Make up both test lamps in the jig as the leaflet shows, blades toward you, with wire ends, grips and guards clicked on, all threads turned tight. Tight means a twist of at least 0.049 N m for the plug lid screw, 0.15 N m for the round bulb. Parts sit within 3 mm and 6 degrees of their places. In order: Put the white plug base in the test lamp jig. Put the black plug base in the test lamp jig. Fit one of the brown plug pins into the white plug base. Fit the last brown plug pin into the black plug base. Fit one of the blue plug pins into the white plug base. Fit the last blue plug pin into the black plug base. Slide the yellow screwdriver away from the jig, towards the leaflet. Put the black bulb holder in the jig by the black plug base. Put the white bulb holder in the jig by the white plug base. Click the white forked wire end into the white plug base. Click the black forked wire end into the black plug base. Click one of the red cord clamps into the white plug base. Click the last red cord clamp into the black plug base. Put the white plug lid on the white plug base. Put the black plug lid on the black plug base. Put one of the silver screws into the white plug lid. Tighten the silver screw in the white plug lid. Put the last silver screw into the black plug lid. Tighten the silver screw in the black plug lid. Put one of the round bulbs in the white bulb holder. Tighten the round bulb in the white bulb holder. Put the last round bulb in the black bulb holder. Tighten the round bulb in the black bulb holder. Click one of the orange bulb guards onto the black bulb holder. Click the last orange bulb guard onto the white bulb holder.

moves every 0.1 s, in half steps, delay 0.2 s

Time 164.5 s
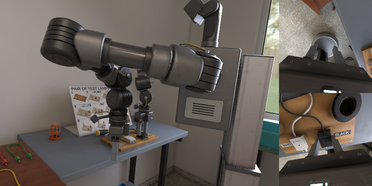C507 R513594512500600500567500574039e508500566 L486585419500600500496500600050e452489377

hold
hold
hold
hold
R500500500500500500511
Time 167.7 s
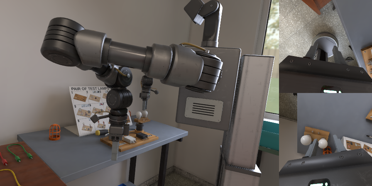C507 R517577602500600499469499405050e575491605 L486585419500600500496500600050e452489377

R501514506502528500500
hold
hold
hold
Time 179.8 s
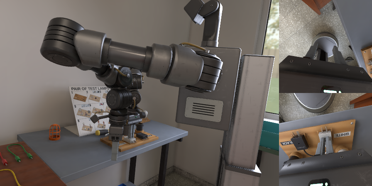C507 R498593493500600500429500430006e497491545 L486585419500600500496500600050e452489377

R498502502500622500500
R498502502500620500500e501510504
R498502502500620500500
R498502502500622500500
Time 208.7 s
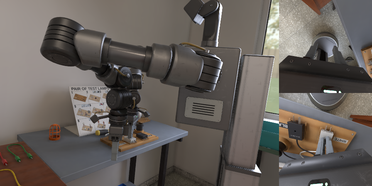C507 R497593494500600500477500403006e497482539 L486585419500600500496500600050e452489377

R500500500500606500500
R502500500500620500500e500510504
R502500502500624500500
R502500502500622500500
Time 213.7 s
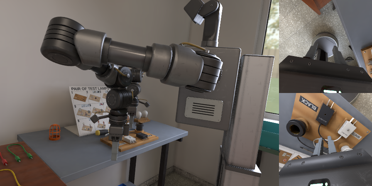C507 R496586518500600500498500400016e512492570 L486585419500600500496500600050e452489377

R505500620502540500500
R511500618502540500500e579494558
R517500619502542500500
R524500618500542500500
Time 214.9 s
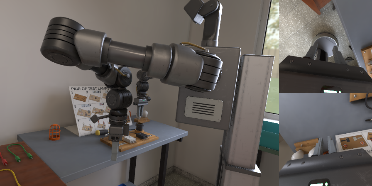C507 R510586588500600500434500425016e563493603 L486585419500600500496500600050e452489377

R547512589
R536518565
R525524543
R513524524
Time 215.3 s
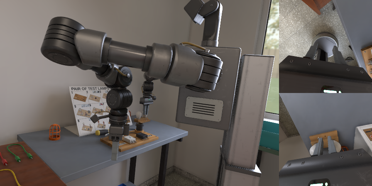C507 R520587608500600500434500425016e576495605 L486585419500600500496500600050e452489377

R505520511
R500512502
R500508498
R500504498
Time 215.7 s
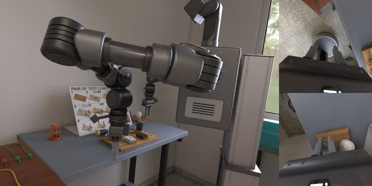C507 R524592614500600500434500425016e579497606 L486585419500600500496500600050e452489377

hold
hold
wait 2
R498510500
R498522500
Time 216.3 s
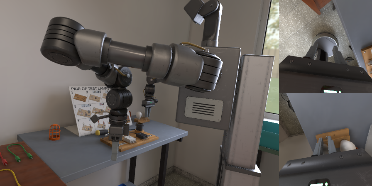C507 R524593614500600500434500425016e578498606 L486585419500600500496500600050e452489377

R498524500
R500518498
R498510498
R500506498e496494500
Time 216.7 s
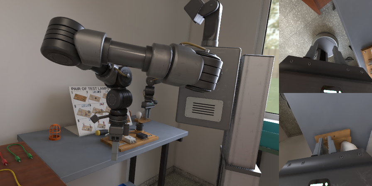C507 R524596614500600500434500425016e577499606 L486585419500600500496500600050e452489377

hold
hold
hold
hold
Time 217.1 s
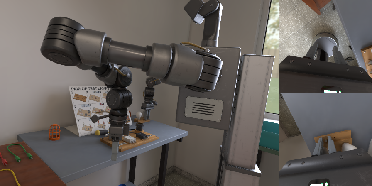C507 R523598614500600500434500425016e576499605 L486585419500600500496500600050e452489377

R500500500500500500484
hold
hold
R500500500
hold
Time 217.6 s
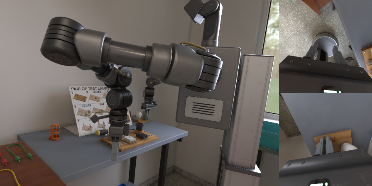C507 R523598613500600500434500425006e576499605 L486585419500600500496500600050e452489377

hold
R502490498500488500500
R504474497500468500500
R509460493500440500500
R518456488500416500500
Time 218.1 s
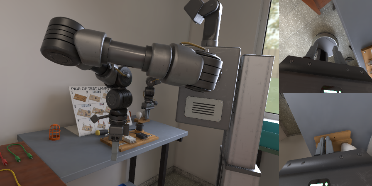C507 R524597613500600500439500421006e576498605 L486585419500600500496500600050e452489377

R531456482500398500500
R544460473500394500500
R547466462500390498500
R543474449500390498500
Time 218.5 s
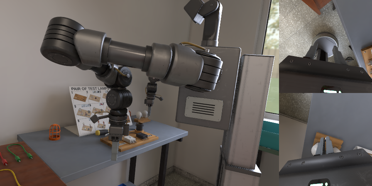C507 R529587610499600500503500400006e586496606 L486585419500600500496500600050e452489377

R532482437500390498500e531496498
R523486432500390500500e520494499
R511488429498390500500
R501494426498392498500
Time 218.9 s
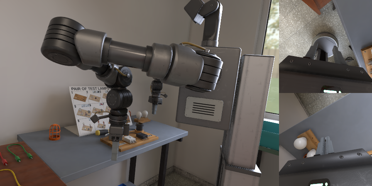C507 R536583598500600501571501430006e593495606 L486585419500600500496500600050e452489377

R489498424500392500500
R483498425500392500500
R479498425498390500500e444480499
R479500425498392500500e436480496
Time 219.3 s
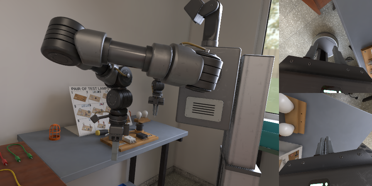C507 R535582585500600501599500489006e590494606 L486585419500600500496500600050e452489377

R479500425500392500500e432480496
R479500425500392500500e423484490
R479498425500390500500e417486486
R479500425498390500500e419488484
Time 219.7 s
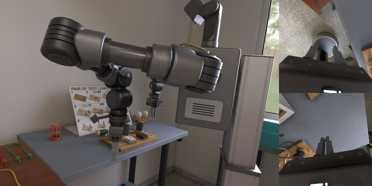C507 R531582571500600501580500560006e577491605 L486585419500600500496500600050e452489377

R479500427498390500500e416488477
R477498427498392500500
R479498425500392500500
R479500425500392500500
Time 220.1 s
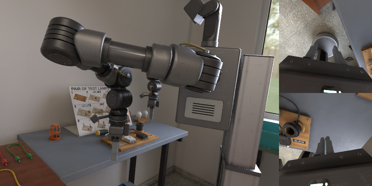C507 R527582556500600500516500599006e560488602 L486585419500600500496500600050e452489377

R479500425500392500500e407496456
R479500427498394500500e413494451
R479500427498392500500e416496447
R479500425498390500500e418502443
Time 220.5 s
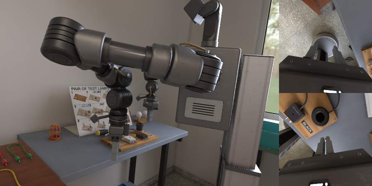C507 R523582541500600501444500583006e541487594 L486585419500600500496500600050e452489377

R479500427500390500500e419502438
R480502431500392500500
R482506435500392500500
R483508439498392500500e445498441
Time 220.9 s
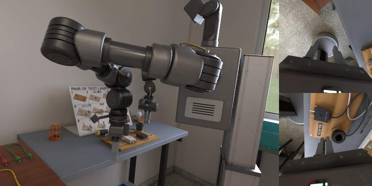C507 R518582526500600500402500522006e524487582 L486585419500600500496500600050e452489377

R486510450498390500500e453490440
R489512462498392502500e467500456
R492516471498390500500e477516473
R494516481500392500500
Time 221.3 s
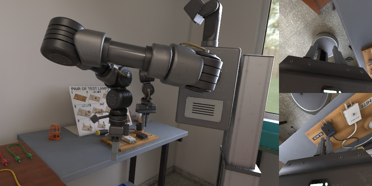C507 R515584515500600500414501449006e512487569 L486585419500600500496500600050e452489377

R497514490500404500500
R499512494500422502500
R500510498500450500500
R500508500500476500500
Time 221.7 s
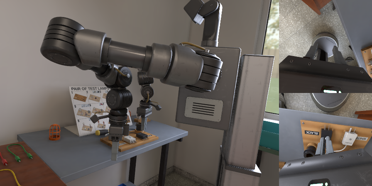C507 R514587511500600500468500405006e508490565 L486585419500600500496500600050e452489377

R500506500
hold
hold
hold
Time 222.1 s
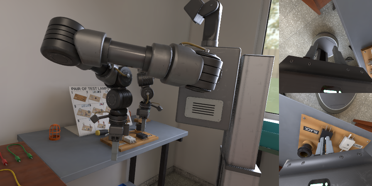C507 R514588511500600500484500401006e508493565 L486585419500600500496500600050e452489377

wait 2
R500504502
R500508502
R500510502
R500508500
hold
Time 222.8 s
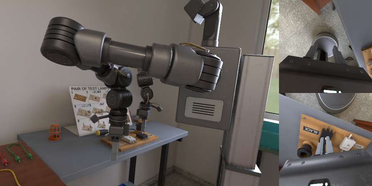C507 R514589511500600500483500401006e508494565 L486585419500600500496500600050e452489377

hold
hold
R502506500
R502512500
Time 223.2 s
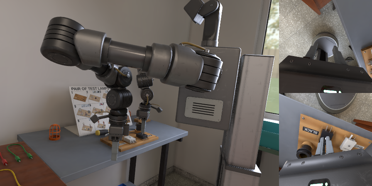C507 R514590511500600500483500401006e508495565 L486585419500600500496500600050e452489377

R500514500
R500512500
hold
hold
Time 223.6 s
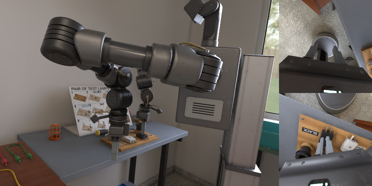C507 R514592511500600500483500401006e508497565 L486585419500600500496500600050e452489377

hold
R500502498500546500500e497494496 Le500498500
R500502498500592500500
R498500498500616500500
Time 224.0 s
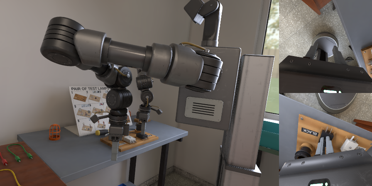C507 R514593511500600500481500402006e508498565 L486585419500600500496500600050e452489377

R498500498500620500500
R498502498500618500500e497494494
R498502500500618500500
R498500500500618500500
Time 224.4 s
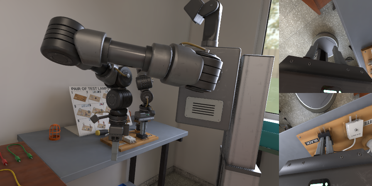C507 R514593511500600500417500445006e507497564 L486585419500600500496500600050e452489377

R498500500500620500500
R498502502500620500500e498498498
R498500502500620500500
R498500502500620500500
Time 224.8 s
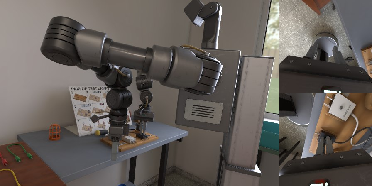C507 R513593510500600500403500523006e507496564 L486585419500600500496500600050e452489377

R498502502500618500500e500494500
R498500504500618500500
R500500504500618500500
R500500504502620500500
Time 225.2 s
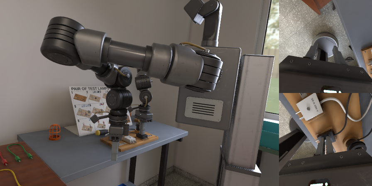C507 R513593511500600500452500588006e507495564 L486585419500600500496500600050e452489377

R501500504502620500500
R501500504500618500500e500494498
R502500502500620500500
R504500502500620500500
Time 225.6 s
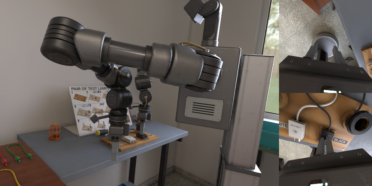C507 R513593511500600500532500595006e507495564 L486585419500600500496500600050e452489377

R504500502500618500500
R504500502500620498500e500498498
R504500502500620498500
R504500500500620498500
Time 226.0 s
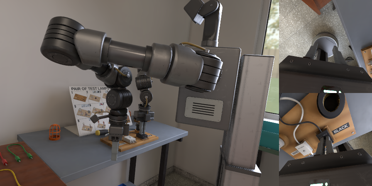C507 R513593512499600500591501540006e508494565 L486585419500600500496500600050e452489377

R504500500500620500500e497492494
R504500499500620500500
R502500498500618498500
R502500498500620498500
